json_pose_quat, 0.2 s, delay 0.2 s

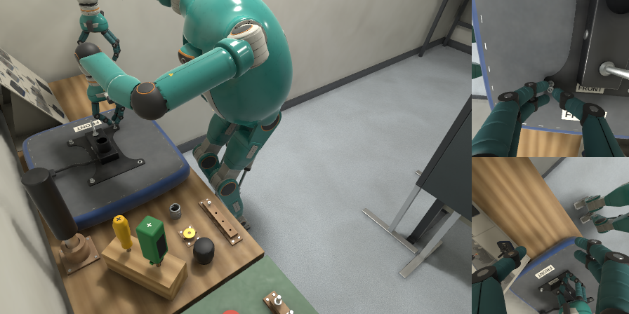R 417 -188 990, 0 -1 -100, -89 46 0, 75, tips 0 -47 145, 12 46 147, -12 46 146. L 459 20 855, -6 2 -100, 99 14 -6, 4, tips 0 11 146, 12 -11 147, -12 -8 146. Base. Camera 535 989 1523, -37 -63 -68, -88 48 4
{"right": {"position": [0.417, -0.188, 0.990], "rotation": [0.002, 0.519, -0.855, 0.003], "gripper": 0.075, "thumb": [0.000, -0.047, 0.145], "index": [0.012, 0.046, 0.147], "middle": [-0.012, 0.046, 0.146]}, "left": {"position": [0.459, 0.020, 0.855], "rotation": [0.029, -0.656, -0.754, 0.012], "gripper": 0.004, "thumb": [0.000, 0.011, 0.146], "index": [0.012, -0.011, 0.147], "middle": [-0.012, -0.008, 0.146]}, "base": [0.000, 0.000, 0.000]}

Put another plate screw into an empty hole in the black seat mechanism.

{"right": {"thumb": [0.000, -0.047, 0.146]}, "left": {"position": [0.459, 0.021, 0.846], "gripper": 0.000, "thumb": [0.000, 0.009, 0.145], "index": [0.012, -0.008, 0.146]}}
